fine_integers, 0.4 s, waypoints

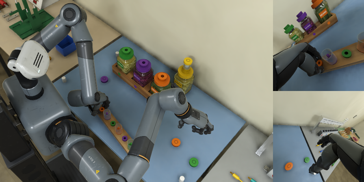R 499 -421 251, -1 0 -100, 71 -70 -1, 85, tips 17 -4 124, 28 97 125, 6 98 124, -13 40 66. L 304 -13 42, 0 -1 -100, -96 -26 0, 27, tips 17 -25 124, 25 -68 125, 6 -69 124, -13 -41 67. Base. Camera -1 -706 1207, 35 47 -81, 81 -58 1
49885,-42053,25072,-28944,-12121,205,8527,1681,-422,12361,2820,9742,12519,560,9767,12442,-1310,4019,6641,30364,-1328,4232,24899,-19035,162,2667,1695,-2509,12362,2543,-6792,12456,560,-6859,12429,-1315,-4079,6693,0,0,0

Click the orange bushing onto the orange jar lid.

49948,-41997,25059,-28944,-12125,215,8525,1693,-421,12364,2780,9672,12519,560,9785,12442,-1324,3996,6586,30386,-1272,4112,24903,-19043,166,521,1704,-3077,12370,2518,-6033,12462,560,-6165,12434,-1315,-3979,6693,-4,0,-4
